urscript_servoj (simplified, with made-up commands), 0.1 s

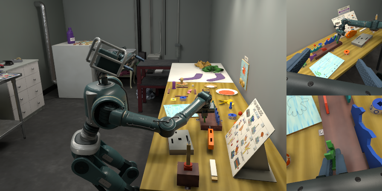R joints 77 21 -57 64 -94 77 -40, 632 -56 75, 22 57 -79, 96 -27 8, 8. L joints -19 69 91 126 -47 83 -28, 253 327 341, 69 -67 -27, -71 -55 -44, 110. Torso joints 249. Base. Camera 116 -1461 709, 9 94 -32, 99 -11 -3
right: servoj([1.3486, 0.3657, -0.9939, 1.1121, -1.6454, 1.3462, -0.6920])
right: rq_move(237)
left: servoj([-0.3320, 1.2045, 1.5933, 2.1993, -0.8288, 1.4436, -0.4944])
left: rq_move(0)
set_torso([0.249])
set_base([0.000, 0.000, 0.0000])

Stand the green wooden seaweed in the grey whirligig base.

right: servoj([1.3676, 0.3607, -0.9892, 1.1011, -1.6370, 1.3635, -0.6890])
right: rq_move(255)
set_base([0.000, 0.000, 0.0003])
